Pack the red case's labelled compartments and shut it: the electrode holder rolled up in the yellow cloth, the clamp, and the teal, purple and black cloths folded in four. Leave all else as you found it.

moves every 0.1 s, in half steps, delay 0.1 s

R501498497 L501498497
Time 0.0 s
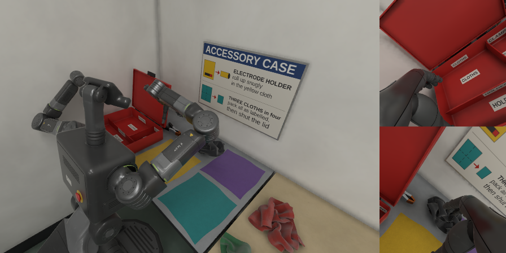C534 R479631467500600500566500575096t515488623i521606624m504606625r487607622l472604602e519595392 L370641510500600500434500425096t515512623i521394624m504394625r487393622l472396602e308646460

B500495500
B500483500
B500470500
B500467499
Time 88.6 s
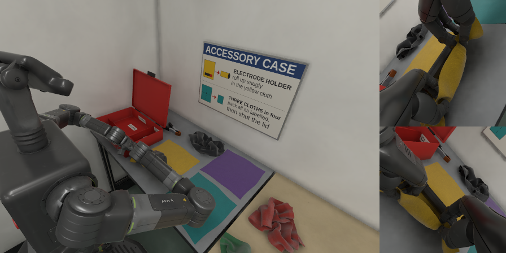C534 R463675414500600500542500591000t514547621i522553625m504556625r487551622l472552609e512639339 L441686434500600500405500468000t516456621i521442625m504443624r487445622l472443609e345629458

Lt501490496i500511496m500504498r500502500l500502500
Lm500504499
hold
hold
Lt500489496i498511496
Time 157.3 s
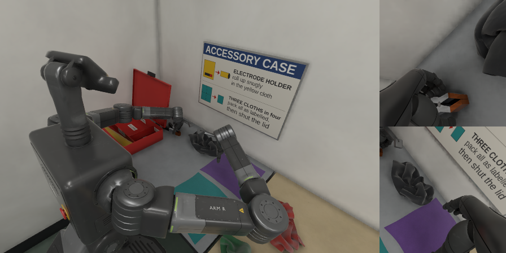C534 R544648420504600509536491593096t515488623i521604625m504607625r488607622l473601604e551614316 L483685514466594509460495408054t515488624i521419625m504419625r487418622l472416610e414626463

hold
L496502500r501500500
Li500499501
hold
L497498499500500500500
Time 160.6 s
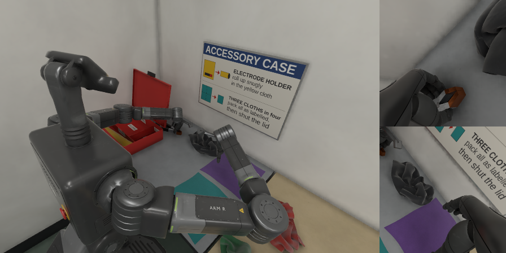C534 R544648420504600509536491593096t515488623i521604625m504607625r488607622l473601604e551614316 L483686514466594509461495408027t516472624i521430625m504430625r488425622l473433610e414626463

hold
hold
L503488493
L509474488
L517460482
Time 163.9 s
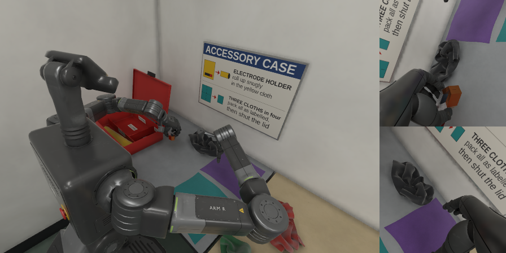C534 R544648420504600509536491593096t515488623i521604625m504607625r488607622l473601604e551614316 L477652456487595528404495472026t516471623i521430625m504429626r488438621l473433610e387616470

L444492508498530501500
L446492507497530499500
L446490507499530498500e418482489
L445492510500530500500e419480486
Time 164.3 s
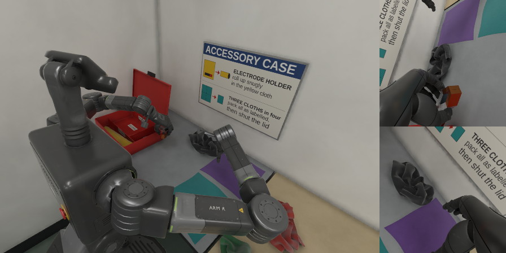C534 R544648420504600509536491593096t515488623i521604625m504607625r488607622l473601604e551614316 L466651457493596528400495494026t516471623i521430625m504429626r488438621l473433610e370614469

L445492510498530501500
L447492509498528501500
L447492509497528499500
L447494513497530499500
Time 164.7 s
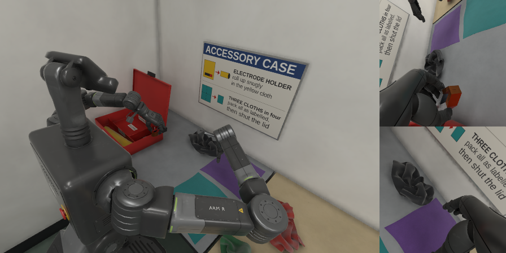C534 R544648420504600509536491593096t515488623i521604625m504607625r488607622l473601604e551614316 L456650459498596529401494513026t516471623i521430625m504429626r488438621l473433610e358611466

L449494519500530500500
L451496527500530500500
L454498532500530500500
L453500535498530501500
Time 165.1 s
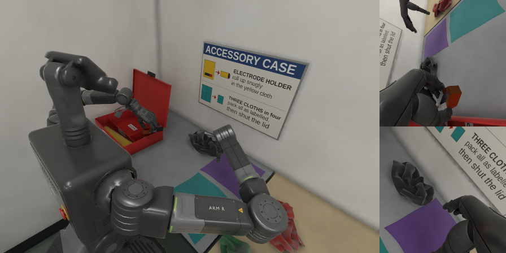C534 R544648420504600509536491593096t515488623i521604625m504607625r488607622l473601604e551614317 L444649464505596527407495536026t516471623i521430625m504429626r488438621l473433610e343608458

L454500537498530501500
L458500535500530500500
L463500532500528500500
L471500525500522500500
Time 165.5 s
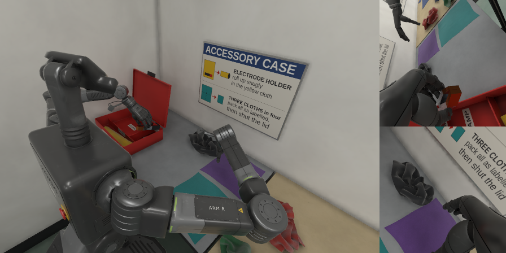C534 R544648420504600509536491593096t515488623i521604625m504607625r488607622l473601604e551614317 L437650471510596524415495553026t516471623i521430625m504429626r488438621l473433610e339607456

L478498518501516502500
L486498508
hold
hold
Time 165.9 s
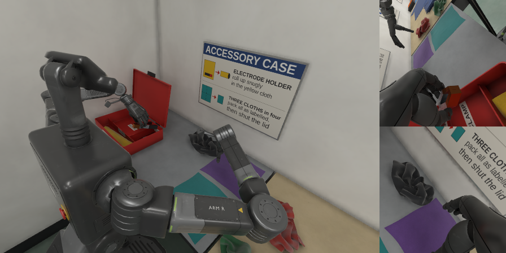C534 R544648420504600509536491593096t515488623i521604625m504607625r488607622l473601604e551614317 L432650475512597523422495562026t516471623i521430625m504429626r488439621l473433610e338607455

L501496497502500499500
hold
Lt502477492m501510496r500499500
hold
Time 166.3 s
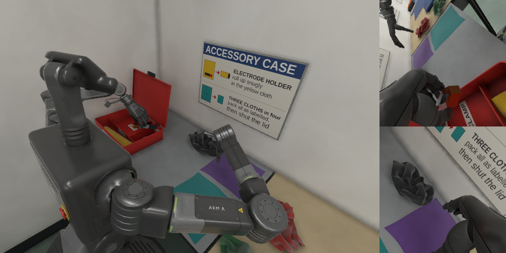C534 R544648420504600509536491593096t515488623i521604625m504607625r488607622l473601604e551614317 L432650476512596523422495562026t516471623i521430625m504429626r488439621l473433610e338607455

hold
L502496496r500501500
hold
hold
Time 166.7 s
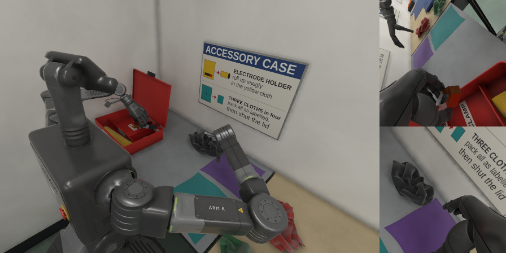C534 R544648420504600509536491593096t515488623i521604625m504607625r488607622l473601604e551614317 L432650475512596523422495562026t516471624i521430625m504430625r488438621l473433610e338607455

hold
L498500501r500499500
L497506507
L492512514500502500500
L491516520
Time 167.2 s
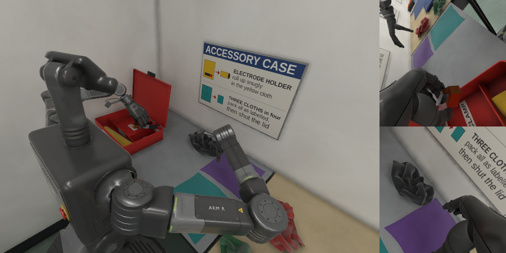C534 R544648420504600509536491593096t515488623i521604625m504607625r488607622l473601604e551614317 L432651477512596523422495563026t516471624i521430625m504430625r488438621l473433610e338607455

L492520519500502500500
L495524515
L498526508
L499530503502500499500
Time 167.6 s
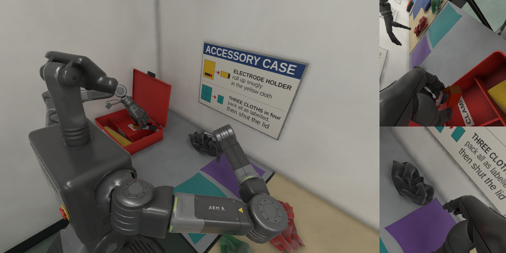C534 R544648420504600509536491593096t515488623i521604625m504607625r488607622l473601604e551614317 L430657481512597523423495564026t516471624i521430625m504430625r488438621l473433610e338608455

L499530498
L499530498
L499522498
L501514497
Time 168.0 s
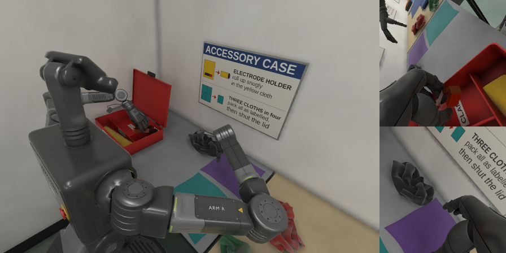C534 R544648420504600509536491593096t515488623i521604625m504607625r488607622l473601604e551614317 L430664481513596523423495564026t516471624i521430625m504430625r488438621l473433610e338610455

L501506497
hold
hold
hold
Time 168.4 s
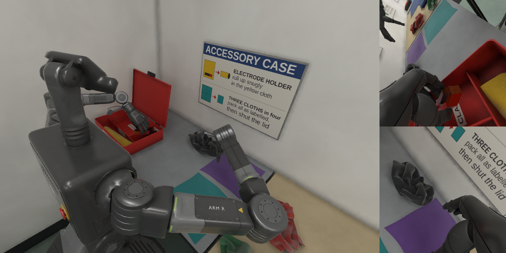C534 R544648420504600509536491593096t515488623i521604625m504607625r488607622l473601604e551614317 L430665481513596523423495564026t516471624i521430625m504430625r488438621l473433610e338610455

L498498497
L498502497
L499506498
L499508498
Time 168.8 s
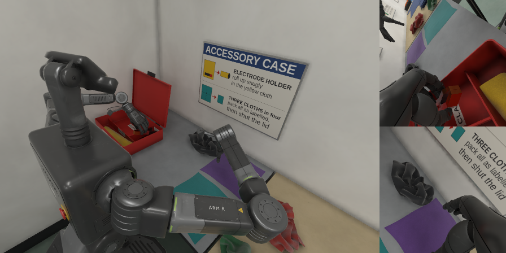C534 R544648420504600509536491593096t515488623i521604625m504607625r488607622l473601604e551614317 L430666481513596523423495564026t516471624i521430625m504430625r488438621l473433610e338610455

L501510497
L501510497
L501508497
L499508498
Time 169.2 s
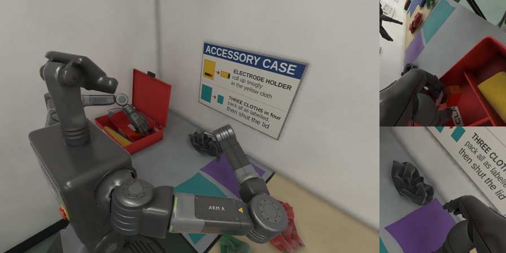C534 R544648420504600509536491593096t515488623i521604625m504607625r488607622l473601604e551614317 L430669481513596523423495564026t516471624i521430625m504430625r488438621l473433610e339611455

L499508498
L501508497
L501508497
L501508497
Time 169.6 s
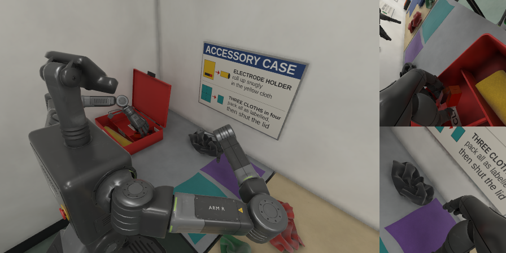C534 R544648420504600509536491593096t515488623i521604625m504607625r488607622l473601604e551614317 L430671481513596523423495564026t516471624i521430625m504430625r488438621l473433610e339611455

L499508498
L499508498
L501510497e504496502
L501508497
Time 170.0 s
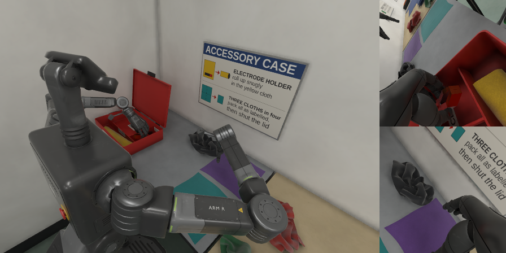C534 R544648420504600509536491593096t515488623i521604625m504607625r488607622l473601604e551614317 L430674481513597523423495564026t516471624i521430625m504430625r488438621l473433610e339612455

L501506497
L501508497t503477491r500501500
L501510497
L499510498
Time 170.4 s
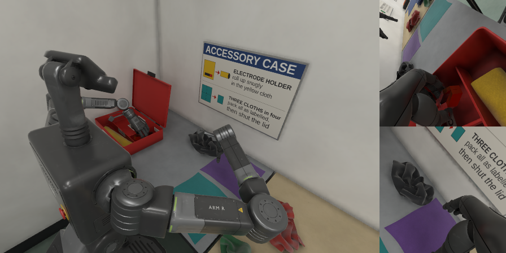C534 R544648420504600509536491593096t515488623i521604625m504607625r488607622l473601604e551614317 L430676481513596523423495564026t517471623i521430625m504430625r488438621l473433610e339611456

L501494497
Lt502476492m500508497r500499500
L502490496
hold
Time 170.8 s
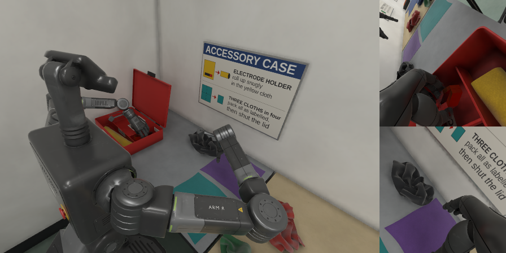C534 R544648420504600509536491593096t515488623i521604625m504607625r488607622l473601604e551614317 L430676481513596523423495564026t517471624i521430625m504431625r488438621l473433610e339611456

hold
Lt501476492r500501500
L499498498499502498500
L496498500497504495500
L493500504494504494500
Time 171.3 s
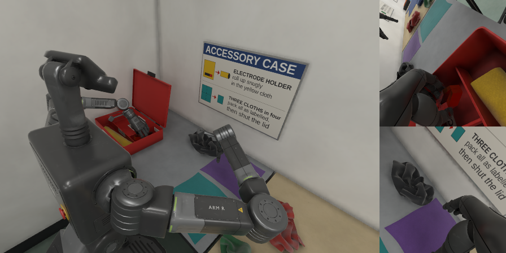C534 R544648420504600509536491593096t515488623i521604625m504607625r488607622l473601604e551614316 L430676481514597522424496564026t517471624i521430625m504431625r488439621l473433610e339612456

L493504504497502495500r500499500
L498506501
L499508498
L501510497
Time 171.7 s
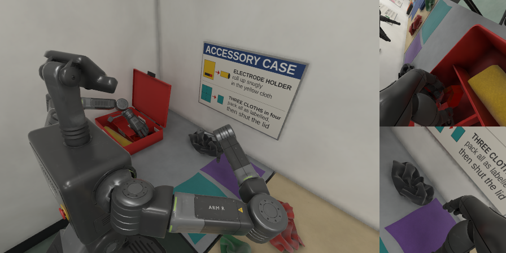C534 R544648420504600509536491593096t515488623i521604625m504607625r488607622l473601604e551614316 L429678482517596520424500565026t517471624i521430625m504430625r488438621l473433610e339612455

L499510498r500501500
L500510500
L500510500
L500512500498500501500
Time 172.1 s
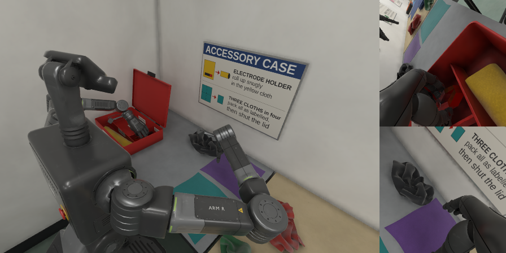C534 R544648420504600509536491593096t515488623i521604625m504607625r488607622l473601604e551614316 L429680482517596520424500566026t517471624i521430625m504430625r488438620l473433610e339613456

L500498500500500500500
Lt500476491r500499501
hold
hold
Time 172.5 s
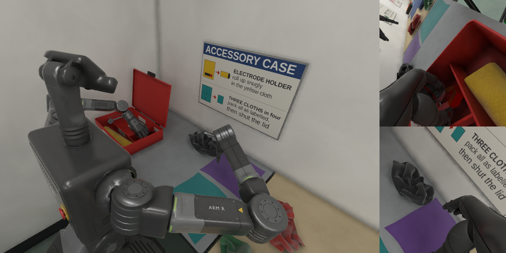C534 R544648420504600509536491593096t515488623i521604625m504607625r488607622l473601604e551614316 L429680482518596521425500566026t517471624i521430625m504431625r488439620l473433610e339613455

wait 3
L501498497500498500500
L501502497501498497500
L498504497504498495500
L498506497505500497500
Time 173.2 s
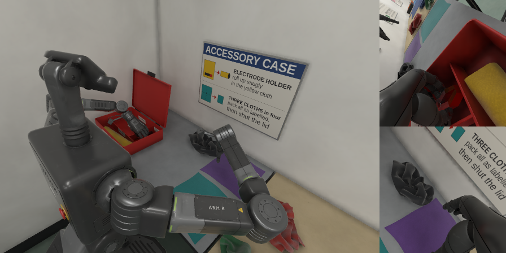C534 R544648420504600509536491593096t515488623i521604625m504607625r488607622l473601604e551614316 L429680482519596521424500565026t517471624i521430625m504430625r488439620l473433610e339613455

L498506497505500497500
L498506497506500494500t499476491
L498506497506500494500
L500506496505500497500
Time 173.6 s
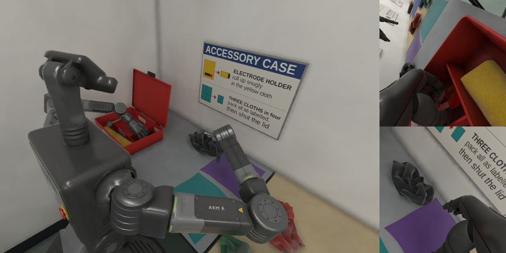C534 R544648420504600509536491593096t515488623i521604625m504607625r488607622l473601604e551614317 L429682482523594526424500565026t516471624i521430625m504430625r487438620l473433610e337612454

L501506497505500497500
L499506498507500496500
hold
L501500497
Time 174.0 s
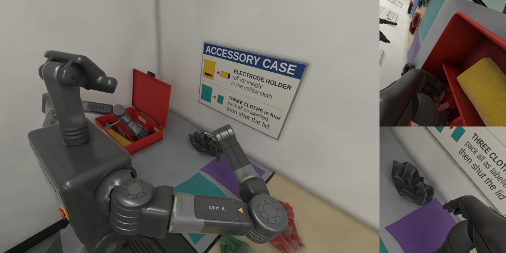C534 R544648420504600509536491593096t515488623i521604625m504607625r488607622l473601604e551614317 L429683482525592530424500565026t516471624i521430625m504430625r487438620l473433610e336611453

L501500497500500500500
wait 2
Lt499483494i500512497m500506498
Lt500495499i500504500m500502500
Lt500501500i500499500m500499500r500499500l500499500
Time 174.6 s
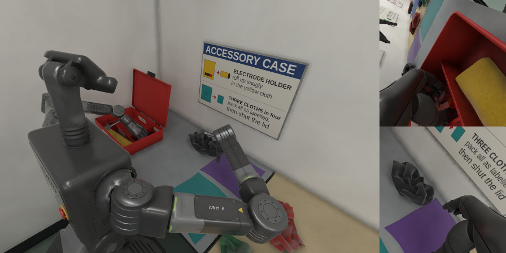C534 R544648420504600509536491593096t515488623i521604625m504607625r488607622l473601604e551614316 L429683481526592530424500565027t516472624i521430625m504430625r487439620l473433610e335611453

Lt500501500i500499500m500498500r500498500l500498500
Lt500501500i500498500m500498500r500497500l500497500
Lt500501500i500498500m500498500r500497500
Lt500503500i500497500m500497500r500496500l500496500
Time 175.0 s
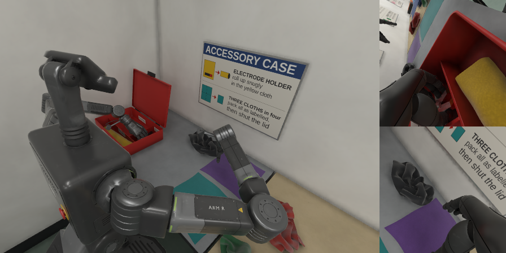C534 R544648420504600509536491593096t515488623i521604625m504607625r488607622l473601604e551614316 L429684481525592530424500565031t516474624i521428626m504428625r487436620l473431610e335611453

L500498500t500506500i500497500m500497500r500491501l500492500
Lt499506500i500499500m500499500r500491501
Lt499506500
Lt499506500
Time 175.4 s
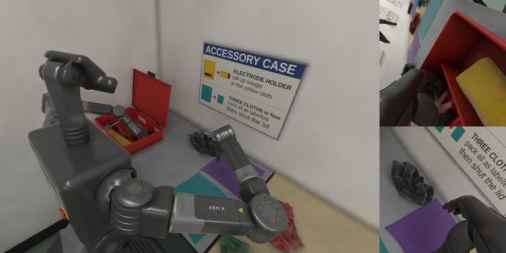C534 R544648420504600509536491593096t515488623i521604625m504607625r488607622l473601604e551614316 L429684481525592530424500565036t516477624i521425626m504426625r487427621l473424610e336612453

Lt498507501r500499500
Lt498507501
Lt498508501
Lm501499500
Lt498507500
Lr500499500
Lt498507500m500498501
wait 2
Lt499501500i500502500m500501500r500503500l500501500
Lt500493499i499505499m500503499l500503500
